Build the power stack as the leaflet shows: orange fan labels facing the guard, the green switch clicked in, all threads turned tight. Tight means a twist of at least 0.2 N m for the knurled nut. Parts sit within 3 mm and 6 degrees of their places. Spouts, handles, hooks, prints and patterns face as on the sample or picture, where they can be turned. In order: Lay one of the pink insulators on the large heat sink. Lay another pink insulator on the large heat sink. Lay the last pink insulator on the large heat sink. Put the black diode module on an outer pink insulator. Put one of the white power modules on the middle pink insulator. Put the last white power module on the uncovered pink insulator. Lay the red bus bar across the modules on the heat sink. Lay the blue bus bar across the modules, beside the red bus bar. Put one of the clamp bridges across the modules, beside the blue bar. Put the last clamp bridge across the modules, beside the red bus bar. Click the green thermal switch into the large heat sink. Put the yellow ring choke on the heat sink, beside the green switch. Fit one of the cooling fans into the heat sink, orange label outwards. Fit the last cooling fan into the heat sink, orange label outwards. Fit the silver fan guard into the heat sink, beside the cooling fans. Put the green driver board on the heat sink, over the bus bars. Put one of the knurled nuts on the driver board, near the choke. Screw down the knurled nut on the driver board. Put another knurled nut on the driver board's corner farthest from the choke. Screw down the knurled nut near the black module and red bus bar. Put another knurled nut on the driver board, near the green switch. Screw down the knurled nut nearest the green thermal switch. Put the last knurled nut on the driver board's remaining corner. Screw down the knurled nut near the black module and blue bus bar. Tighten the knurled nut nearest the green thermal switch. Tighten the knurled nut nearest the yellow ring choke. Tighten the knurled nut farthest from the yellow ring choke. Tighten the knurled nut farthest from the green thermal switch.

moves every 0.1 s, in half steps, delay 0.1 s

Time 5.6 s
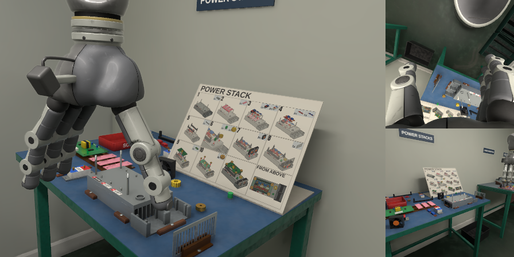C514 R471542346500600500407500536152t500408676i530590678m500590678r470590678e390444298

hold
B503500499
B511500497
B521500494
B531500491
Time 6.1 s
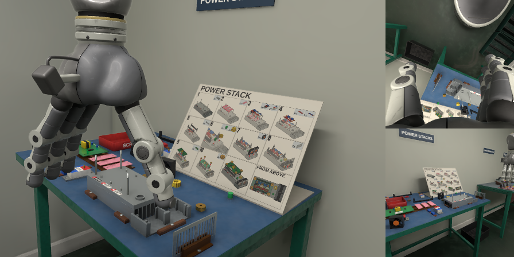C514 R473542350500600500407500537152t500408676i530590678m500590678r470590678e391444302

B541500488
B549499486
B555499483
B560499484
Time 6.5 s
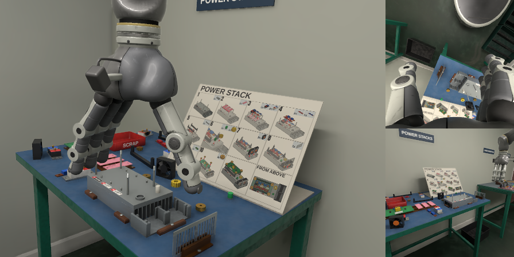C514 R484542364500600500409500541152t500408676i530590678m500590678r470590678e401444320

B564499483
B565499482
B565499482
B563499482
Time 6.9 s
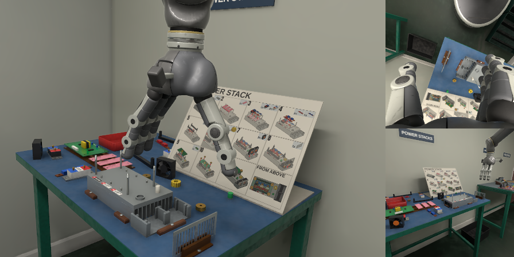C514 R501542384500600500411500546152t500408676i530590678m500590678r470590678e415444344

B559499483
B554499485
B547499487
B539499490
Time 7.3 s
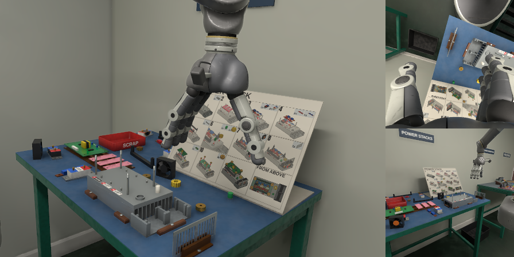C514 R516542399500600500414500551152t500408676i530590678m500590678r470590678e428444364

B529500493
B520500496
B510500497
hold
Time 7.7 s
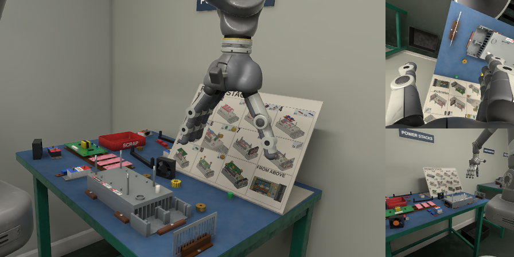C514 R521542406500600500415500552152t500408676i530590678m500590678r470590678e433444372

hold
hold
hold
Ri500501500r500501500
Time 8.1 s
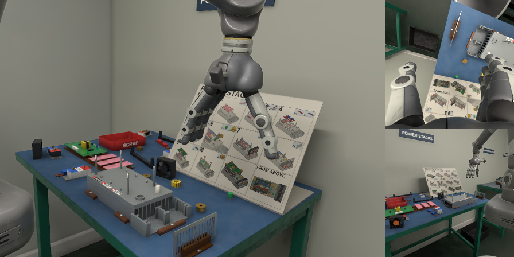C514 R521542405500600500415500552152t500408676i530590678m500590678r470590678e433444371

Ri500508497r500508497
Ri500517491r500517491
Ri500528483r500528483
hold
Ri500517487r500517487
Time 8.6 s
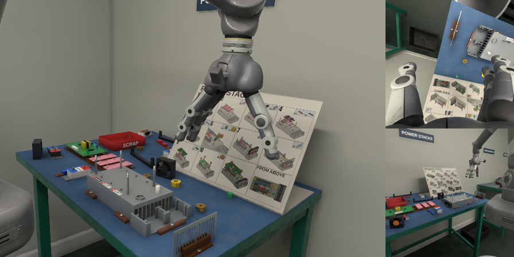C514 R521542405500600500415500552152t500407676i530612667m500590678r470612667e433444371

Ri500509493r500509493
hold
hold
R496500504t500506500m500494500
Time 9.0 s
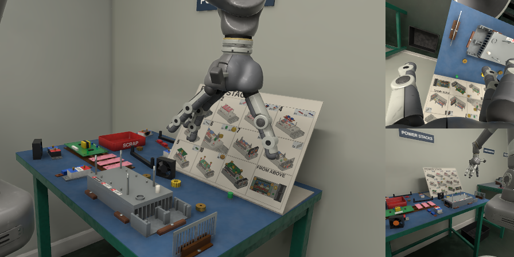C514 R521542405500600500415500552152t500407676i530625657m500590678r470625657e433444371

R488500514t500512500m500488500
R471500534500502500500t500511500m500489500
R455500553502506502500t500510499m500490499
R437498573502506502500t500508499m500490499
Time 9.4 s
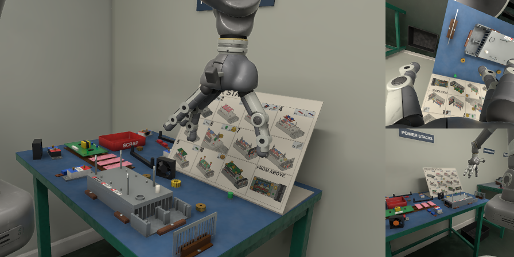C514 R517542410500600500415500553136t500419676i530625657m500578679r470625657e430443372

R424498587502506502500t500507500m500489500
R420500595502508504500t500507500m500488500
R420500595504508504500t500507500m500488500
R422500593504506504500t500507500m500488500
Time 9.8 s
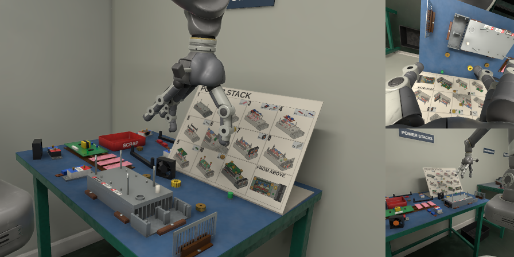C514 R500542430498600502419497558114t500427676i530625657m500564678r470625657e424442375

R420500593504506504500t500508500m500488500
R420500595504508504500t500508499m500488500
R420500593504508504500t500509499m500488495
R420500593504506504500t500509500m500488490
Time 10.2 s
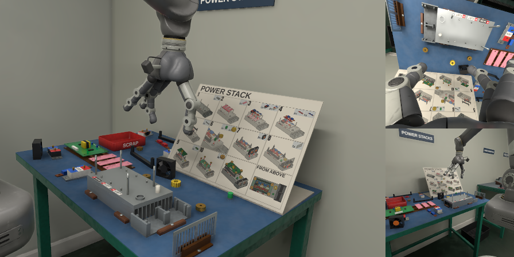C514 R482542451496600504422494563091t500436676i530625657m500550678r470625657e422442379

R422500595504506504500t500510500m500487483
R422500595504506504500t500510500m500488487
R420500593502506504500t500510500m500489492
R420498593504508502500t500511493m500497498
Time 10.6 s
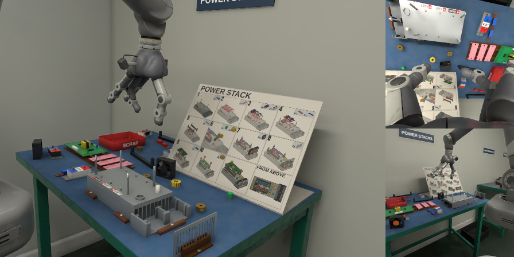C514 R464542472494600506426491567063t500446676i530625657m500533661r470625657e424444386

R424500589504508502500t500512488m500495499
R435502577504506504500t500512485
R449506563t500512487
R467510537502502502500t500509492
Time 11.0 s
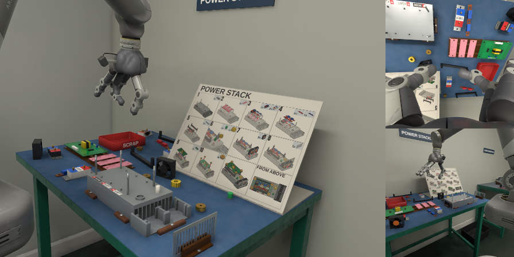C514 R448542491492599508430489571043t500462663i530625657m500528660r470625657e426447395

R484512516t500507497
R496508506t500496505i500499501m500496499r500499501
Rt500502503i500496503m500485494r500496503
R502500500502500500500t500501499i500500499m500501500r500500499
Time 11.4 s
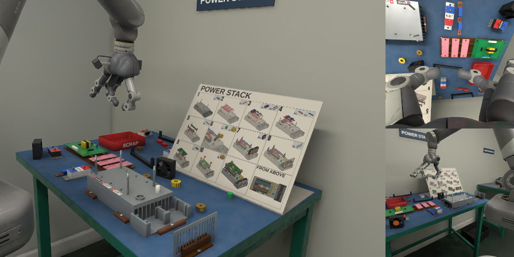C514 R444544495491599508431488571035t500467660i530624657m500525659r470624657e427448397

Rt500510495i500499500m500496498r500499500
Rt500503498i500503498m500508503r500503498
hold
hold
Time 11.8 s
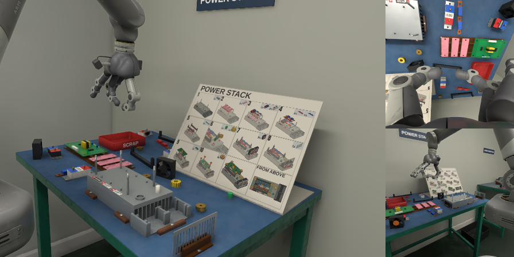C514 R445544495492599509431488571027t500472657i530625657m500523659r470625657e427447397

hold
R500492500e506492498
R500476500e506478498
R500462498e502464498
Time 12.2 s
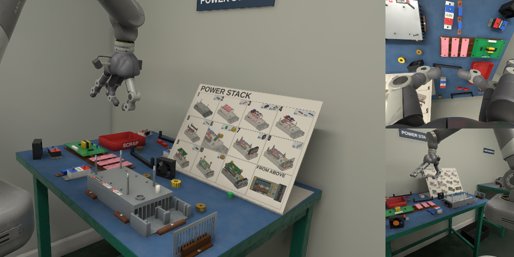C514 R444543495491599509431488571032t500471658i530625657m500526660r470625657e428445396

R500452498e498458498
R500450500e498458500
R500454500e500460500
R500462500e502462502
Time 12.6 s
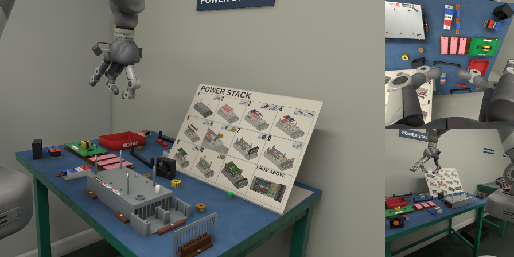C514 R444532494492599509431488571032t500471658i530625657m500526660r470625657e427436396

R502462500e500462502
R500464500e500462502
R500466500e502462502
R500476500e504464504
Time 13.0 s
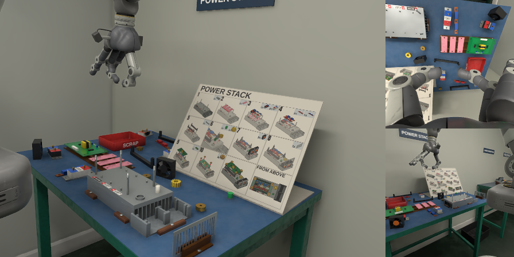C514 R444523495491599509431488571032t500471658i530625657m500526660r470625657e427427396

hold
hold
hold
hold
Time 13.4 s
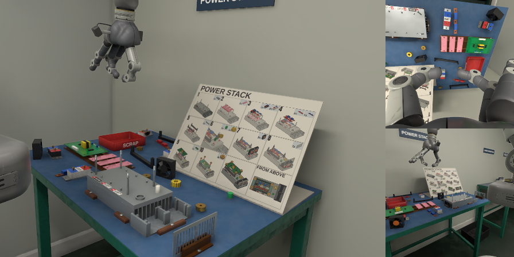C514 R445522495491599509431488571032t500471658i530625657m500526660r470625657e428425397

hold
R500502500
R500510498
R500530498
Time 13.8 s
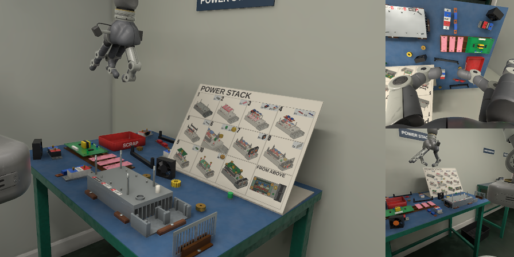C514 R445522495492599509431488571032t500471658i530625657m500526660r470625657e428425397

R500548498
R498562500
R498572498
R498576498
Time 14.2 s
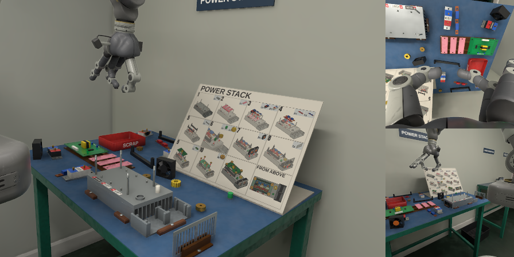C514 R444534494491599508431488571032t500471658i530625657m500526660r470625657e431427400

R498576498
R498574496
R498574496
R498576498
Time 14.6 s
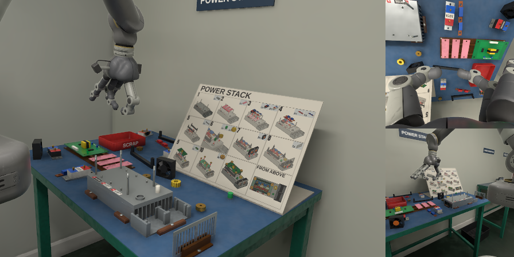C514 R444551494491599508431488571032t500471658i530625657m500526660r470625657e435431406

R498576498
R498576496
R498574496
R500574498
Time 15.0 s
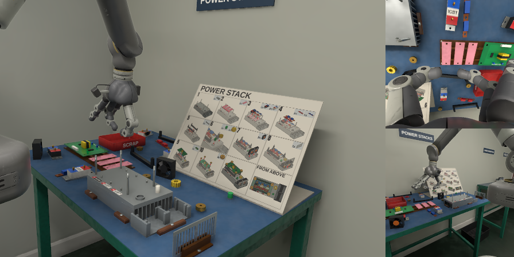C514 R444569493491599508431488571032t500471658i530625657m500526660r470625657e439437413

R500572498
R500564498500502500500
R500554498
R498534500
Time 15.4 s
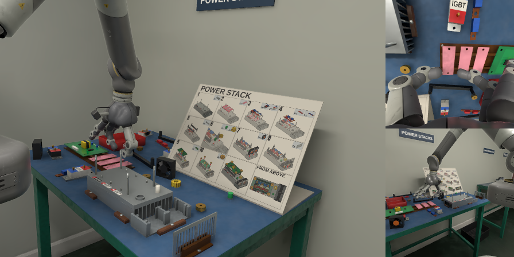C514 R444584493491599508431488572032t500471658i530625657m500526660r470625657e443444420

R498516500
hold
hold
hold
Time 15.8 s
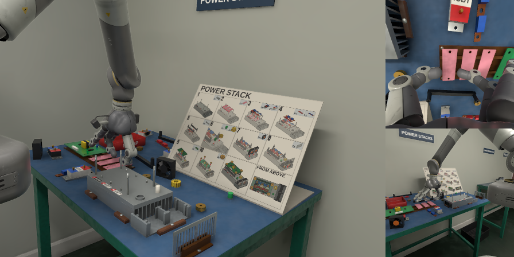C514 R443588493491599508431488571032t500471658i530625657m500526660r470625657e443445421

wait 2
R500504500
R500510502502498500500
R500520502
R500526500
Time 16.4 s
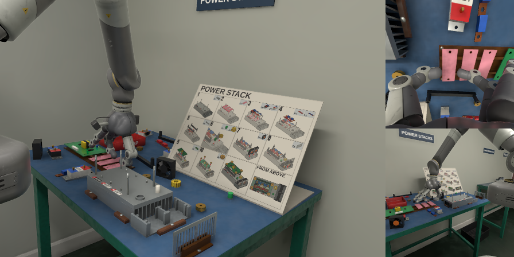C514 R443590493491599509430487571032t500471658i530625657m500526660r470625657e444447422

R500520500
R500510500
R500504500
R500502500
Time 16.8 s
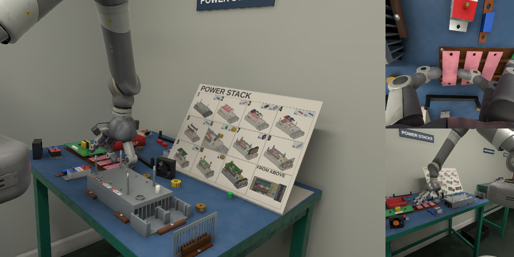C514 R443593493491599509431487571032t500471658i530625657m500526660r470625657e444448424

Rt500506500m500496500
Rm500495500
hold
Rt500500499i500499501m500498499r500499501
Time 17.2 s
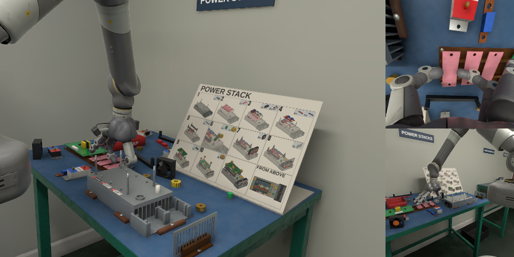C514 R443593493491599509431487571027t500475659i530625657m500525661r470625657e444448424

Ri500497502r500497502
Ri500496503r500496503
Ri500496503r500496503
Rt500501500i500495504m500498499r500495504
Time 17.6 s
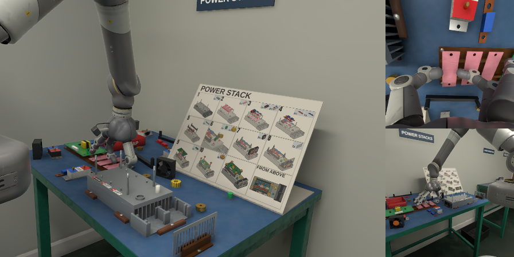C514 R443593493491599509431487571028t500473658i530621660m500525660r470621660e444448424

hold
hold
R500498500
R500496500i500498501r500498501
